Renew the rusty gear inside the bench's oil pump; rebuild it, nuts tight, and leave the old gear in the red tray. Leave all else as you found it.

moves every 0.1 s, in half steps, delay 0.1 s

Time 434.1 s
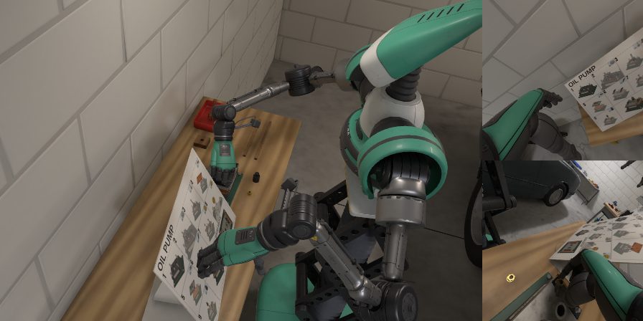C542 R517763516500600501512501401002t515535623i516560624m507544571r490541563l479540557e573710593 L518698389500600500600500492096t515512623i521394624m504394625r487393622l472396602e600708379

R500500500500564500500t501508498i501493498m500500498r500501498l500500498
R500500500500594500500t501510497i501492497m500500498
R500500500500604500500t502511497i501491498m500500498r499500498l500500498
R500502500500606500500t502512497i501490497m500500498
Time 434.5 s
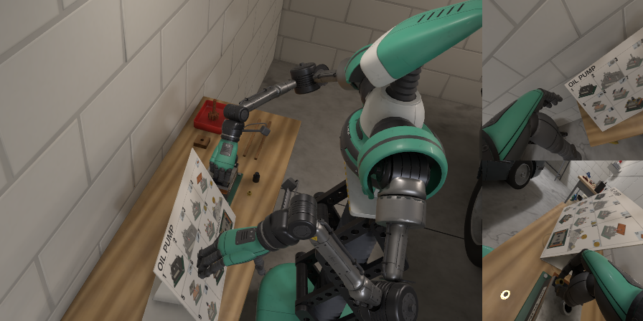C542 R517763516500600501467501406001t514535624i516559624m507544568r490542561l479540555e579711598 L518698389500600500600500492096t515512623i521394624m504394625r487393622l472396602e600708379

R499502498500610500500t502513496i502489496m500501498r500500498
R497500499498592501500t501507498i501494498m500500499r500501499
R497500499499554503500t500501500i500499500m500500501r500500501l500500501
Rt500499500i499501500
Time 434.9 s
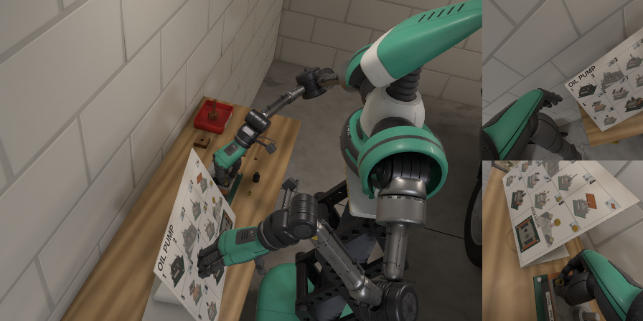C542 R517763516500600500415500447001t514535624i516559624m507544566r490542559l478540553e585716599 L518698389500600500600500492096t515512623i521394624m504394625r487393622l472396602e600708379

R498502501502504499500t501499500i500502500r500500501
R498502501t501500499
hold
Ri500501500
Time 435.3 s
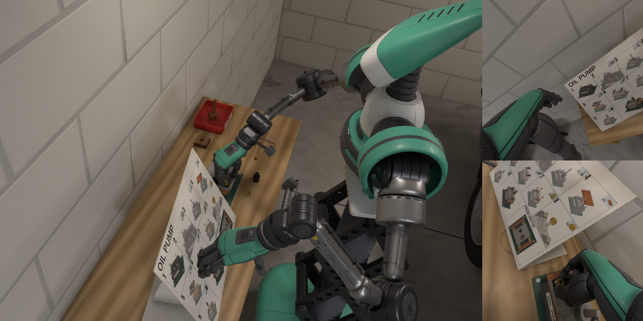C542 R517763516500600501413500450004t514533624i516560624m507544568r490542560l478540555e585717598 L518698389500600500600500492096t515512623i521394624m504394625r487393622l472396602e600708379

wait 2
R502500499500458500500i499501500
R503500498500414500500
R501500502500394500500
R499498503500394500500t500501500
